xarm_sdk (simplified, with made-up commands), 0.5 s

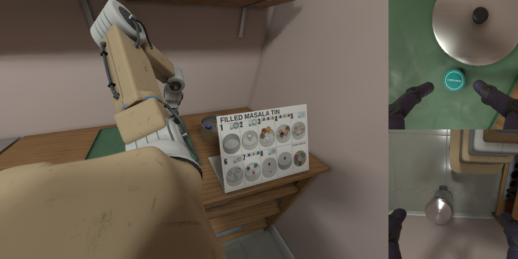R 273 -212 125, 0 0 -100, 0 100 0, 126, tips 0 -74 146, 0 74 147. L 61 663 85, -15 23 -96, 85 53 0, 54, tips 0 36 146, 0 -35 146. Base. Head 75 35. Camera 45 86 501, 22 78 -58, 96 -27 0
right.set_servo_cartesian([273.3, -212.0, 125.4, 180.0, -0.1, 179.9])
right.set_gripper_position(850)
right.move_thumb(0.0, -74.4, 146.1)
right.move_index(0.0, 73.6, 146.7)
left.set_servo_cartesian([61.1, 662.5, 85.1, -179.8, -16.1, 121.8])
left.set_gripper_position(367)
left.move_thumb(0.0, 35.9, 146.0)
left.move_index(0.0, -35.0, 146.5)
base.move(0.0, 0.0, 0.0)
head.move(74.6, 35.4)

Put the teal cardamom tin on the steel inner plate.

right.set_servo_cartesian([273.2, -211.7, 125.5, 180.0, -0.1, 179.9])
left.set_servo_cartesian([62.2, 661.8, 32.0, -179.8, -16.0, 121.8])
left.move_thumb(0.0, 36.1, 146.0)
left.move_index(0.0, -35.0, 146.4)
head.move(74.4, 35.5)
